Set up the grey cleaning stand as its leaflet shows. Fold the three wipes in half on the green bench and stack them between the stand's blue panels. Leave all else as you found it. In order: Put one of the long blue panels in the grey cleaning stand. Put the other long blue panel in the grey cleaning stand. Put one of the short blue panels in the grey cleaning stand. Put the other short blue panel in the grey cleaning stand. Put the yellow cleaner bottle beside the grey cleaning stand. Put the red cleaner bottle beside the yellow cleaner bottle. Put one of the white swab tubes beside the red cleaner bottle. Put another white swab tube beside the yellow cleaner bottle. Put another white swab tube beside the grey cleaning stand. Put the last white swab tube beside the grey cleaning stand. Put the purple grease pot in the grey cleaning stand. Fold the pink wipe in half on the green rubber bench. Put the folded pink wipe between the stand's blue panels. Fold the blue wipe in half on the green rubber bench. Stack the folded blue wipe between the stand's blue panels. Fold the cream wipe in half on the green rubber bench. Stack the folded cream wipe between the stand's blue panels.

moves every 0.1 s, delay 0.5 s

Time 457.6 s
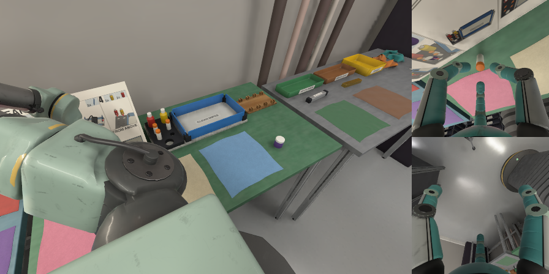C545 R617570139500600500453500589142t500418647i571541647m429541647e614527207 L408633350501600500588499547042t500529646i525486647m475486646e396524302 E562545

hold
L500499499
hold
hold
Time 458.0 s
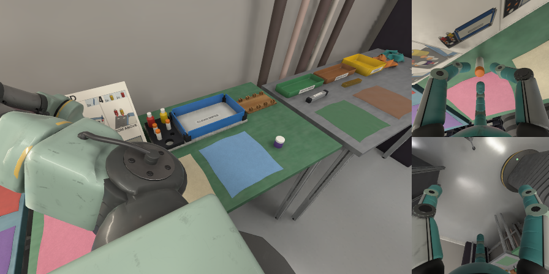C545 R617570139500600500453500588142t500418647i571541647m429541647e614527206 L408638350501600500588499547042t500529646i525486647m475486646e397525306 E562545

Lt500496500i495503500m504502500
hold
Lt500496500m504502500
Lt500496500i495503500m504502500
Lt500496500i495503500m504502500
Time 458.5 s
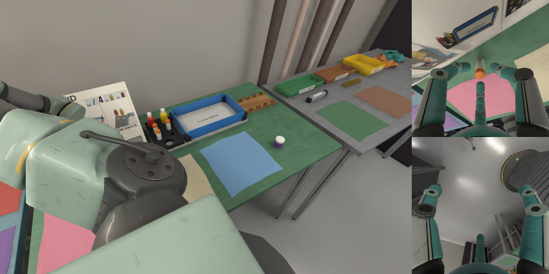C545 R617570139500600500453500588142t500418647i571541647m429541647e614526207 L408638350500600500588500547042t500529646i525486647m475486646e397525307 E562545

Lt500496500i495503500m504502500
Lt500496500i495503500m504502500
Lt500496500i495503500m504502500
Lt500496500i495503500m504503500
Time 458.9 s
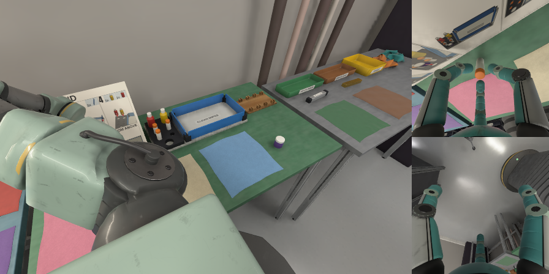C545 R617570139500600500453500588142t500418647i571541647m429541647e614526207 L408638350500600500588500547030t500523646i519489647m480488646e397525307 E562545

Lt500496500i495503499m504503500
Lt500499500i498501499m501501500
Lt500496498i493504496m506503497
Lt500492495i488507493m511506493
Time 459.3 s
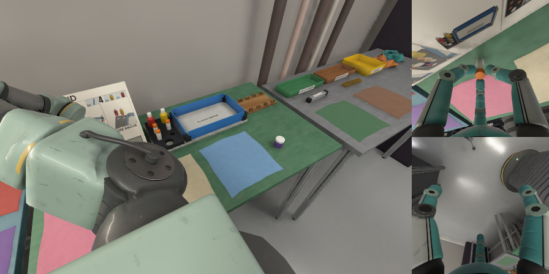C545 R617570139500600500453500588142t500418647i571541647m429541647e614526207 L408638350500600500588500547020t500519646i514492647m484490647e397525307 E562545

Lt500489495i486508492m514508492
Lt500490495
hold
hold
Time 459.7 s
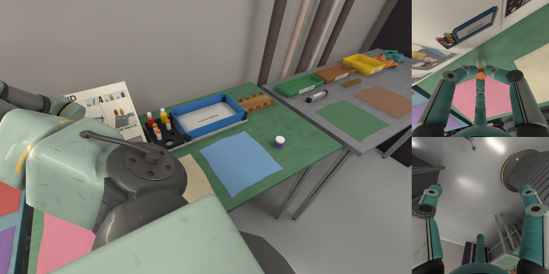C545 R617570139500600500453500588142t500418647i571541647m429541647e614526207 L408638350500600500588500547015t500517646i512493647m485492647e397525307 E562545

hold
L500491499e505489503
L500482499e509480503
L504472500e511474500
L510469503e510476498
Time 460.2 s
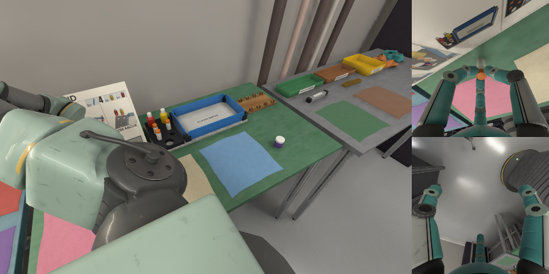C545 R617570139500600500453500588142t500418647i571541647m429541647e614526207 L408638350500600500588500547014t500516646i511494646m486492646e397525307 E562545

L526471510
L542476518
L551485524
L552492526
L551496527
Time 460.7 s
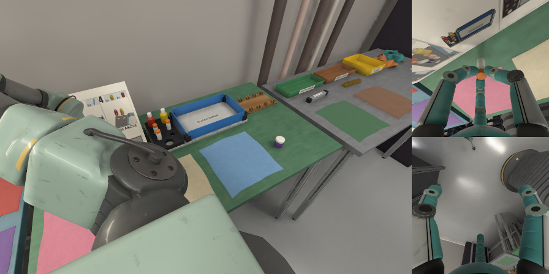C545 R617570139500600500453500588142t500418647i571541647m429541647e614526206 L409631351500600500588500547014t500516646i511494646m486492646e401517307 E562545

L550497529e517507536
L550498529
L549498530
L548498529
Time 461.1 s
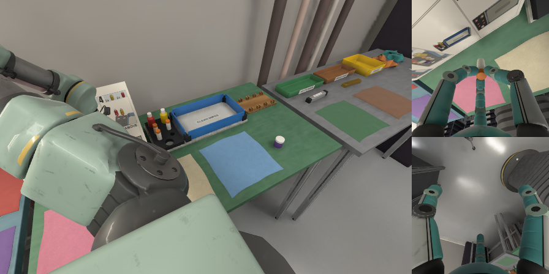C545 R617571139500600500453500588142t500418647i571541647m429541647e614527207 L423625357499600500588501547014t500516646i511494646m486492646e407513316 E562545

L545498529
L541498528
L537499529
L531499532
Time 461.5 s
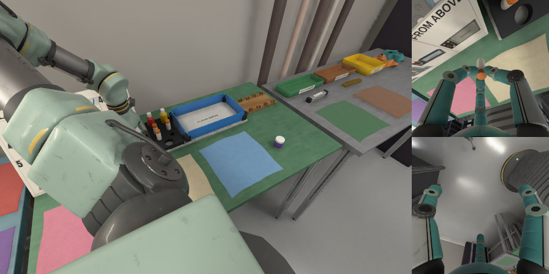C545 R617570139500600500453500588142t500418647i571541647m429541647e614526206 L441624367499600500588501547014t500516646i511494646m486492646e414515329 E562545

L525500535e515523525
L515500535
L507502533
L500503530501499499500
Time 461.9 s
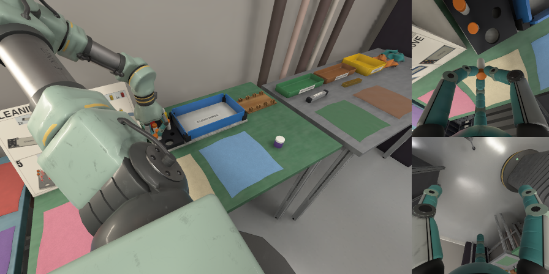C545 R617570139500600500453500588142t500418647i571541647m429541647e614526206 L457624378499600500588501547014t500516646i511494646m486492646e421520340 E562545

L496505526501498500500
L494504520501497500500
L493504514
hold
